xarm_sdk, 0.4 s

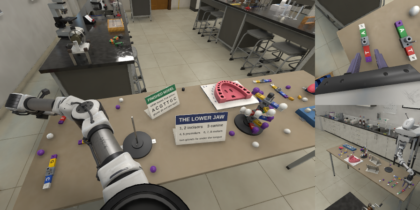R 860 417 67, 47 -11 -87, -24 -97 0, 40. Base. Head -13 46. Camera 249 -17 654, 68 -15 -72, -22 -98 0
arm.set_servo_cartesian([860.2, 417.2, 66.6, -179.8, -29.1, -13.9])
arm.set_gripper_position(311)
base.move(0.0, 0.0, 0.0)
head.move(-12.5, 45.9)

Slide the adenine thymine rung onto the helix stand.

arm.set_servo_cartesian([861.4, 417.9, 59.6, -179.2, -29.1, -14.7])
base.move(-0.2, -0.1, 0.0)
